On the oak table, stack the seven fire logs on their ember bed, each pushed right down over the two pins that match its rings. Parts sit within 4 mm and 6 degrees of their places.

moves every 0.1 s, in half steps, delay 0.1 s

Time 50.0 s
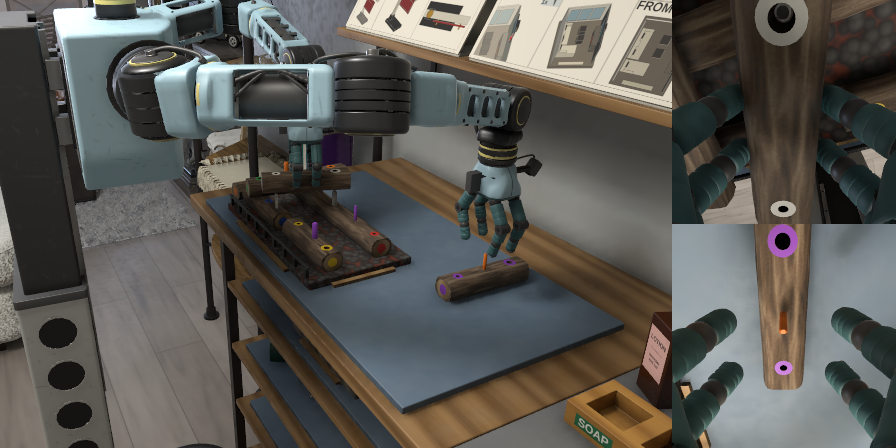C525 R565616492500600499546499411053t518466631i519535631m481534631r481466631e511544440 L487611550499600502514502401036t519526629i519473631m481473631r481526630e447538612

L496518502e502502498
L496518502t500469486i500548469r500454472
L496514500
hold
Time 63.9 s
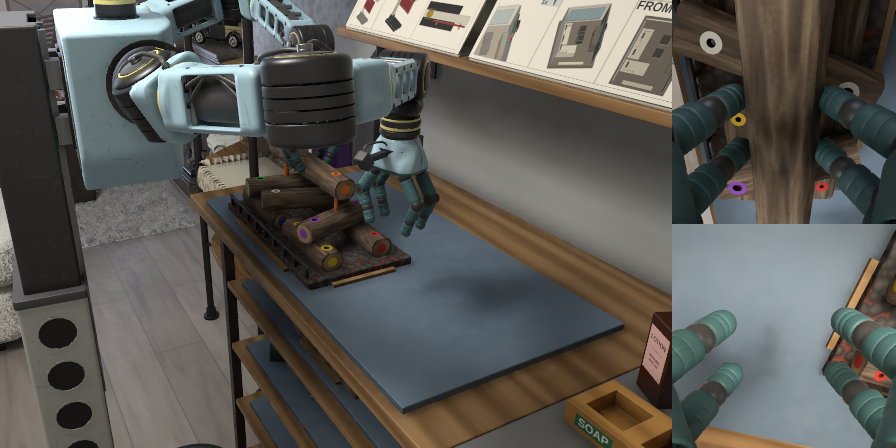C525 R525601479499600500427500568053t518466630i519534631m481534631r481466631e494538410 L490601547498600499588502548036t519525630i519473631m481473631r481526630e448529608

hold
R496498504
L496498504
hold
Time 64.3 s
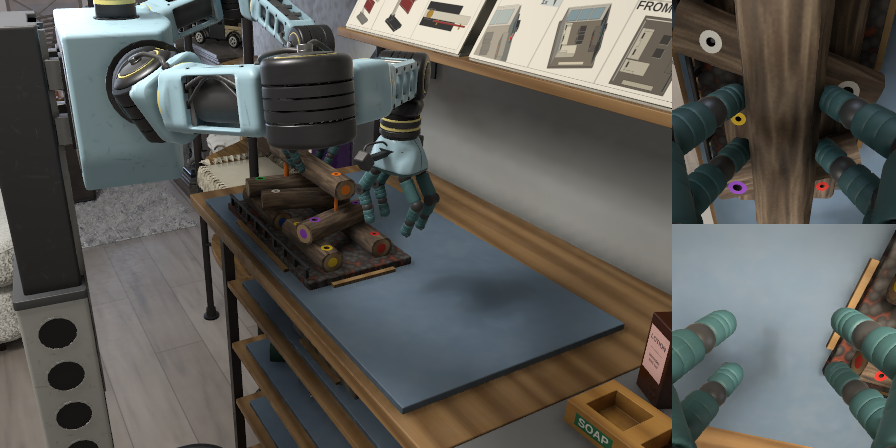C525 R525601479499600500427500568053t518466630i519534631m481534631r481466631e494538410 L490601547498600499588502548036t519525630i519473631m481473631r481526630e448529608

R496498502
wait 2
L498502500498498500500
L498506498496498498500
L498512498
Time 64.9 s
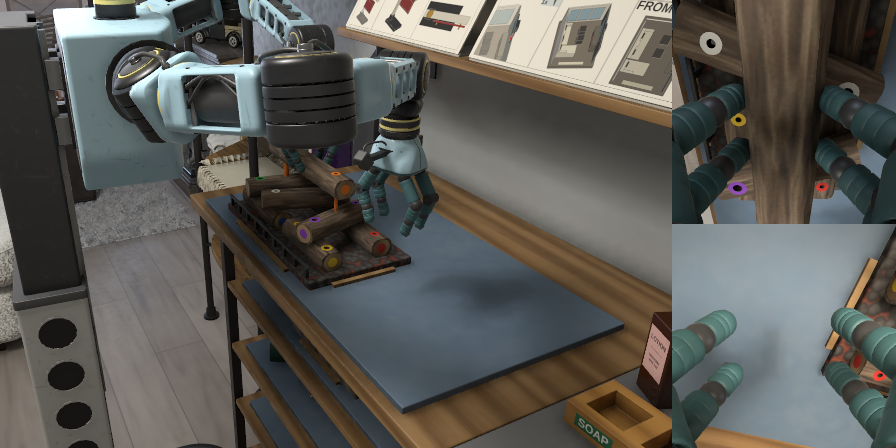C525 R525601480499600500427500568053t518466630i519534631m481534631r481466631e494538410 L490601547498600499588502548036t519525630i519473631m481473631r481526630e447529608

L496514500
L496518500
L496518500
L496514500t500469486i500549468m500549469r500453471
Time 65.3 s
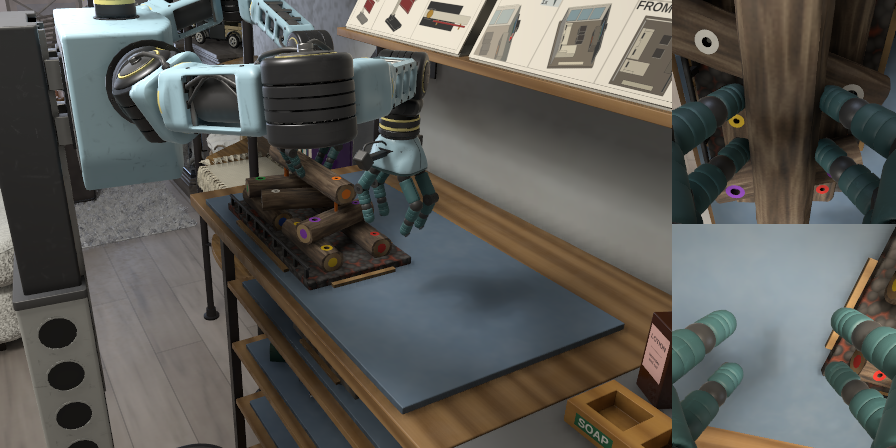C525 R525601480499600500427500568053t518466630i519534631m481534631r481466631e494538410 L490604547499600498587502549036t519525630i519473631m481473631r481526630e448530609

hold
hold
hold
L498510502
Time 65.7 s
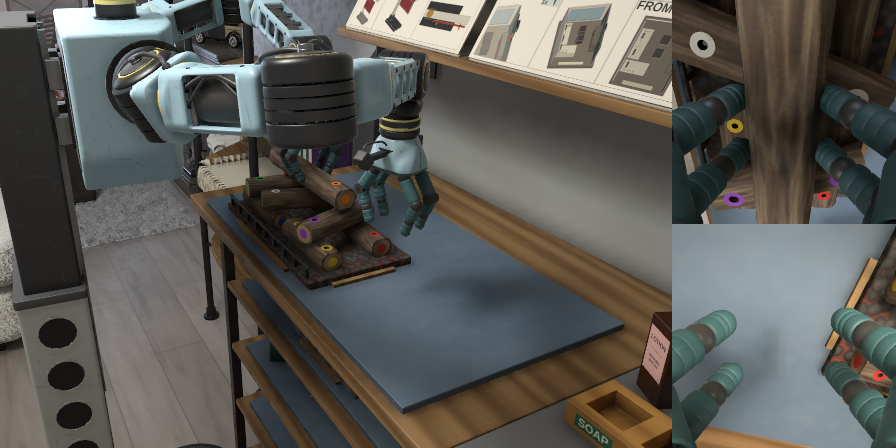C525 R525601480499600500427500568053t518466630i519534631m481534631r481466631e494538410 L490606546499600498588502548036t519526630i519473631m481473631r481526631e448531609

L498520502
L496530502
L496530502
R498498502 L496526502
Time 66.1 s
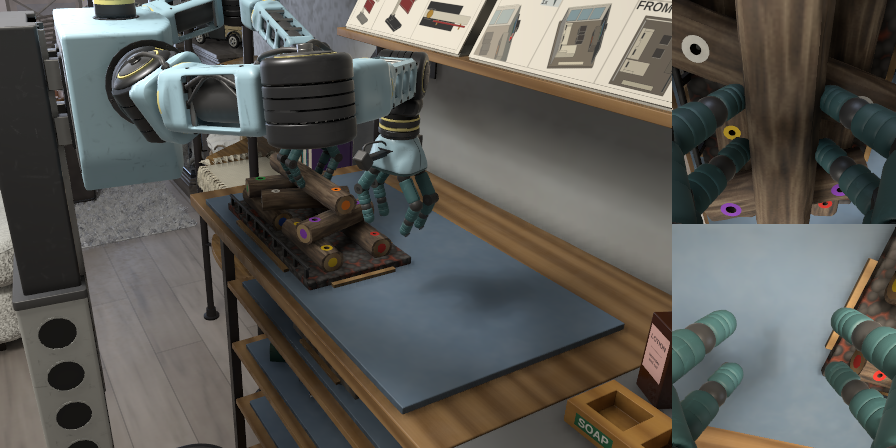C525 R525601480499600500427500568053t518466630i519534631m481534631r481466631e494538410 L490610547499600498587502548036t519526630i519473630m481473631r481526630e449533609

L498518502
L498512502
L498506502t500468485i500548470m500548470r500452470
hold
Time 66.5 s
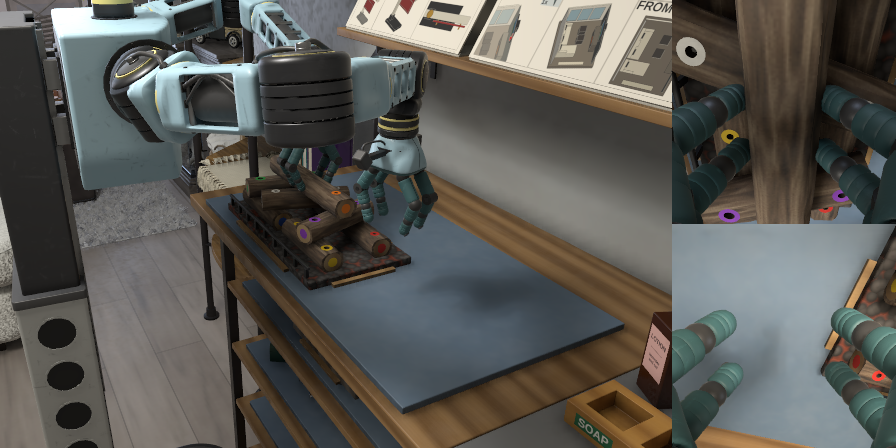C525 R524601479500600500427500568053t518466630i519534631m481534631r481466631e494538410 L490611547500600498587501549036t519526630i519473630m481473630r481526630e449534608

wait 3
Lt500483494i500528489m500528489r500472489
L496504502t500499500i500499500m500499500r500499500
Lt500502500i500498500m500498500r500502500
L496500502t500504500i500496500m500496500r500504500
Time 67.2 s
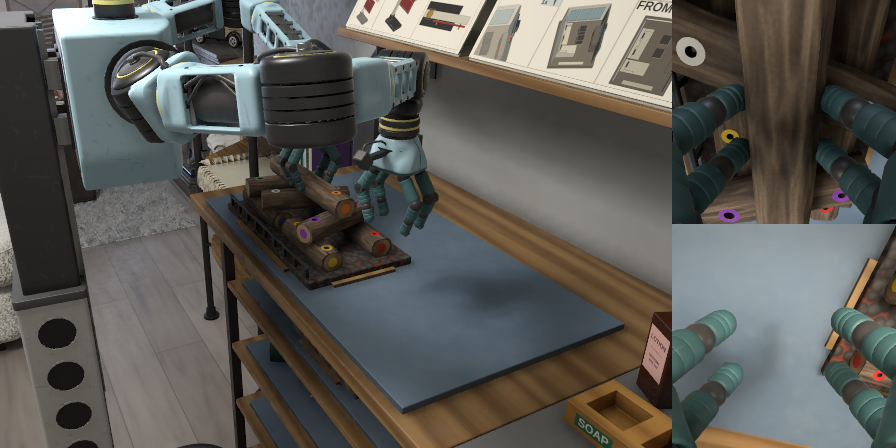C525 R525601480499600500427500568053t518466630i519534631m481534631r481466631e494538410 L490611547499600498587502549038t519526629i519472630m481472630r481526631e449534609

L496486502t500511500i500491500m500491500r500511500
L496466500t500523501i500479500m500479500r500523500
L494438498t500517501i500483500m500483500r500518500
L486416495i500489500m500489500
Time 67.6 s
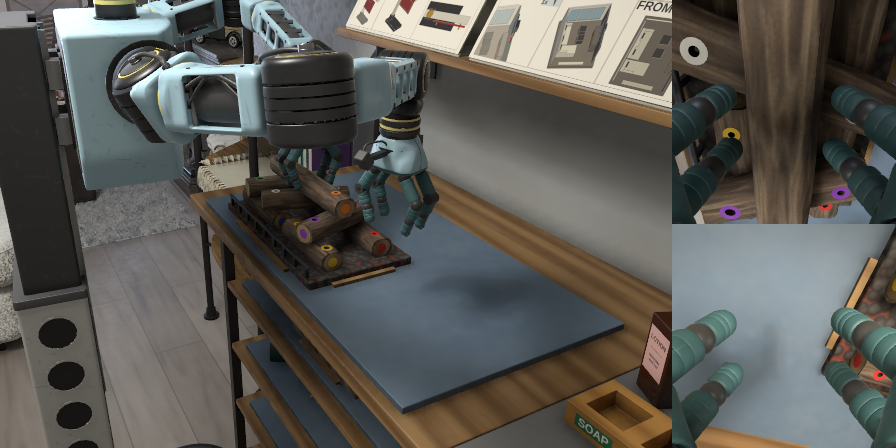C525 R525601480499600500427500568053t518466630i519534631m481534631r481466631e494538410 L490610547499600498587502549052t519534630i519466631m481466631r481533631e448533609

L471408486i500497500m500497500
L451410477r500501500e480450497
L438420469
L432430466
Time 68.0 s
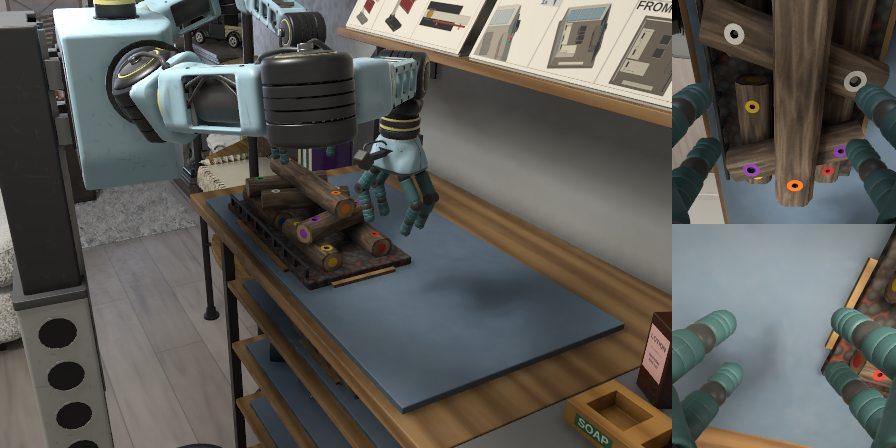C525 R525601480499600500427500568053t518466630i519534631m481534631r481466631e494538410 L486594544500600498587501549080t519548631i519452631m481452631r481548631e445526609

L441446471
L455462480
L475480489
L486492495
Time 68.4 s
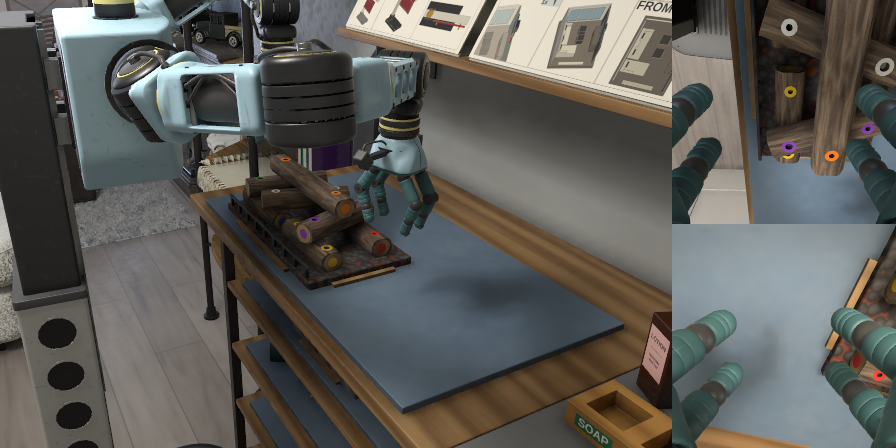C525 R525601480499600500427500568053t518466630i519534631m481534631r481466631e494538410 L476583539500600498587501549080t519548631i519452631m481452631r481548631e442519609

hold
hold
hold
hold
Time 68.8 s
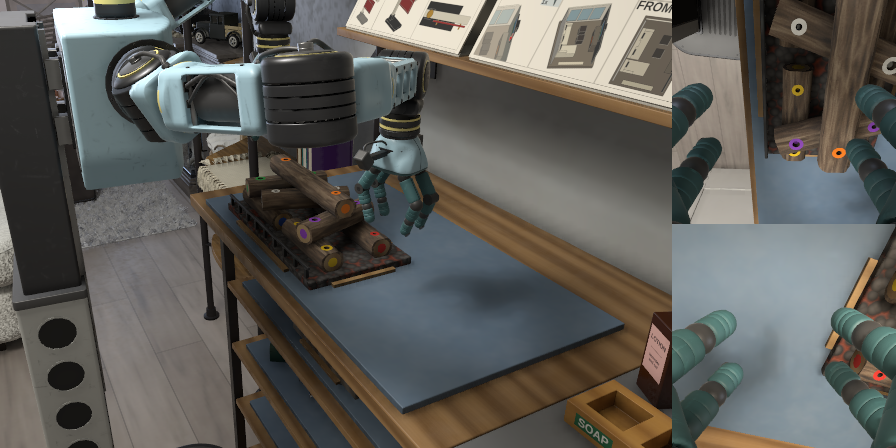C525 R525601480499600500427500568053t518466630i519534631m481534631r481466631e494538410 L474582538499600498587502549080t519548631i519452631m481452631r481548631e442519608

hold
hold
hold
hold
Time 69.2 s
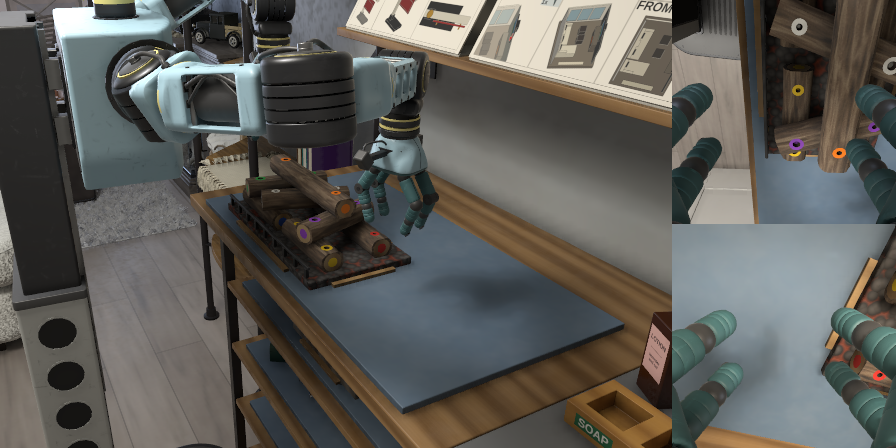C525 R525601480499600500427500568053t518466630i519534631m481534631r481466631e494538410 L474582538499600498587502549080t519548631i519452631m481452631r481548631e442519608

hold
hold
hold
hold
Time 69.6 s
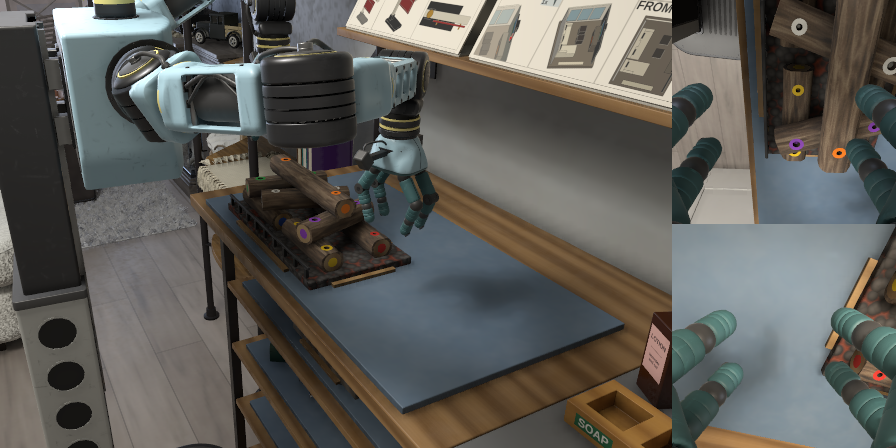C525 R525601480499600500427500568053t518466630i519534631m481534631r481466631e494538410 L474582538499600498587502549080t519548631i519452631m481452631r481548631e442519608

done
